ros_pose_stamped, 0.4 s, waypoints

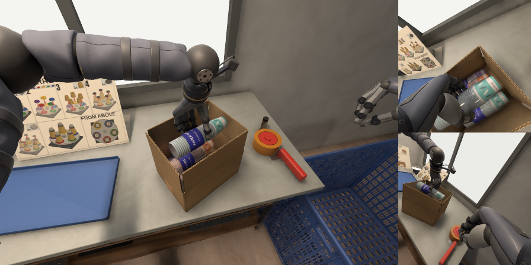R 467 -345 1108, 5 33 -94, 74 62 26, 0, tips 15 41 124, 21 51 126, 4 49 125, -12 51 122, -28 53 109. L 512 24 997, -29 -27 -92, -68 -62 40, 47, tips 15 -15 124, 21 -77 126, 4 -77 125, -13 -77 121, -27 -74 109. Base. Head 4 46. Camera 131 4 1391, 70 4 -72, 6 -100 0
right_pose: {position: {x: 0.4675, y: -0.3445, z: 1.1079}, orientation: {x: -0.401, y: -0.900, z: -0.163, w: 0.043}}
right_gripper: {position: 0.0000}
right_thumb: {thumb_x: 0.0148, thumb_y: 0.0410, thumb_z: 0.1235}
right_index: {index_x: 0.0212, index_y: 0.0510, index_z: 0.1256}
right_middle: {middle_x: 0.0042, middle_y: 0.0493, middle_z: 0.1250}
right_ring: {ring_x: -0.0122, ring_y: 0.0510, ring_z: 0.1220}
right_little: {little_x: -0.0279, little_y: 0.0532, little_z: 0.1093}
left_pose: {position: {x: 0.5121, y: 0.0243, z: 0.9968}, orientation: {x: 0.897, y: -0.394, z: -0.082, w: 0.185}}
left_gripper: {position: 0.0469}
left_thumb: {thumb_x: 0.0153, thumb_y: -0.0150, thumb_z: 0.1245}
left_index: {index_x: 0.0213, index_y: -0.0766, index_z: 0.1257}
left_middle: {middle_x: 0.0041, middle_y: -0.0770, middle_z: 0.1251}
left_ring: {ring_x: -0.0126, ring_y: -0.0773, ring_z: 0.1211}
left_little: {little_x: -0.0273, little_y: -0.0743, little_z: 0.1094}
base: {forward: 0.0000, left: 0.0000, turn_left: 0.000}
head: {pan: 0.062, tilt: 0.800}

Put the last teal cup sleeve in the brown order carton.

right_pose: {position: {x: 0.4675, y: -0.3444, z: 1.1078}, orientation: {x: -0.401, y: -0.900, z: -0.163, w: 0.043}}
right_gripper: {position: 0.0002}
right_thumb: {thumb_x: 0.0148, thumb_y: 0.0433, thumb_z: 0.1228}
right_index: {index_x: 0.0206, index_y: 0.0485, index_z: 0.1246}
right_middle: {middle_x: 0.0042, middle_y: 0.0489, middle_z: 0.1248}
right_ring: {ring_x: -0.0122, ring_y: 0.0514, ring_z: 0.1220}
right_little: {little_x: -0.0278, little_y: 0.0540, little_z: 0.1093}
left_pose: {position: {x: 0.5053, y: 0.0224, z: 0.8993}, orientation: {x: 0.909, y: -0.399, z: -0.049, w: 0.111}}
left_gripper: {position: 0.0319}
left_thumb: {thumb_x: 0.0152, thumb_y: -0.0257, thumb_z: 0.1233}
left_index: {index_x: 0.0211, index_y: -0.0713, index_z: 0.1251}
left_middle: {middle_x: 0.0046, middle_y: -0.0742, middle_z: 0.1251}
left_ring: {ring_x: -0.0121, ring_y: -0.0765, ring_z: 0.1215}
left_little: {little_x: -0.0272, little_y: -0.0745, little_z: 0.1094}
base: {forward: -0.0001, left: 0.0000, turn_left: 0.000}
